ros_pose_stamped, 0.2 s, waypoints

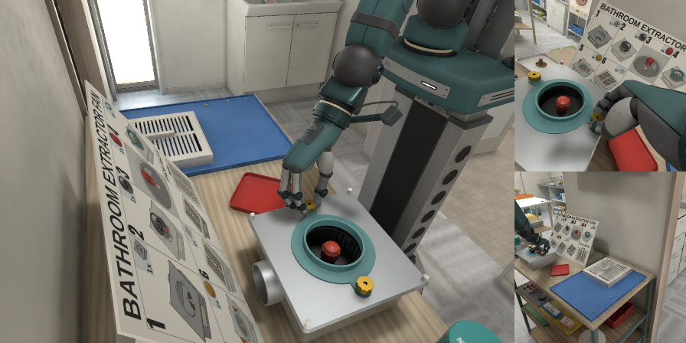R 557 240 100, -1 31 -95, 100 0 -1, 14, tips 14 32 124, 21 61 125, 4 60 124. Base. Camera 837 544 496, -38 -67 -64, -89 45 5
pose: {position: {x: 0.5570, y: 0.2396, z: 0.0999}, orientation: {x: -0.700, y: -0.697, z: -0.107, w: 0.116}}
gripper: {position: 0.0136}
thumb: {thumb_x: 0.0144, thumb_y: 0.0322, thumb_z: 0.1236}
index: {index_x: 0.0214, index_y: 0.0612, index_z: 0.1254}
middle: {middle_x: 0.0040, middle_y: 0.0605, middle_z: 0.1237}
base: {forward: 0.0000, left: 0.0000, turn_left: 0.000}

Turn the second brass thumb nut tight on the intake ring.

pose: {position: {x: 0.5575, y: 0.2369, z: 0.1000}, orientation: {x: -0.788, y: -0.534, z: -0.215, w: 0.216}}
gripper: {position: 0.0000}
thumb: {thumb_x: 0.0169, thumb_y: 0.0436, thumb_z: 0.1206}
index: {index_x: 0.0206, index_y: 0.0530, index_z: 0.1229}
middle: {middle_x: 0.0043, middle_y: 0.0593, middle_z: 0.1241}
